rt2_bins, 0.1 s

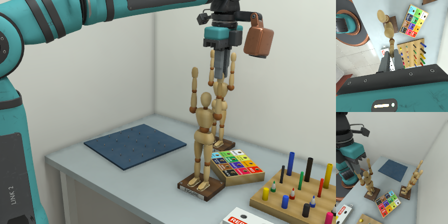R 548 -164 369, 0 0 -100, 100 -1 0, 13. Camera -201 -627 577, 71 61 -34, 66 -75 2

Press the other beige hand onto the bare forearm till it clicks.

0 128 128 128 128 128 128 255
